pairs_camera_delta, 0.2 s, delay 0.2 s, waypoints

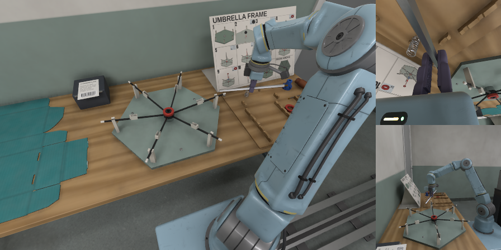R 247 -142 701, 1 67 74, -23 72 -65, 10. Base. Camera 1267, 0 -66 -75

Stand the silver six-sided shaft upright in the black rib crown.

position x=-51 y=-4 z=-23 rotation rx=-5.6 ry=+24.5 rz=+11.1 grip=-10 | base forward=+0 left=-1 turn_left=+0.0
